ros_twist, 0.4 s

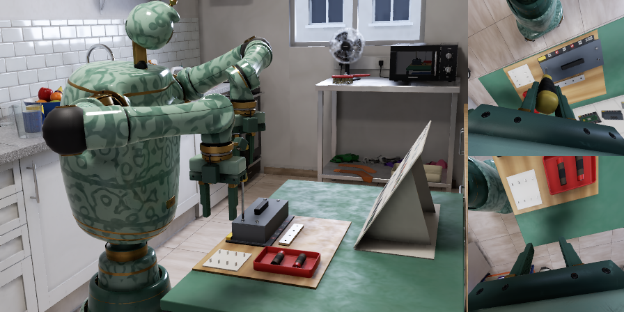R 417 -339 177, 0 1 -100, 99 -11 0, 50. L 398 -82 228, -2 -1 -100, 65 76 -3, 29. Base. Camera 768 -1375 568, -28 93 -24, 96 28 -3

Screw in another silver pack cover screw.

right_twist: {linear: {x: 0.000, y: 0.000, z: 0.000}, angular: {x: 0.00, y: 0.00, z: 0.00}}
right_gripper: {position: 0.050}
left_twist: {linear: {x: 0.000, y: 0.004, z: 0.002}, angular: {x: 0.03, y: 0.04, z: 2.11}}
left_gripper: {position: 0.000}
cmd_vel: {linear: {x: 0.000, y: 0.000}, angular: {z: 0.000}}
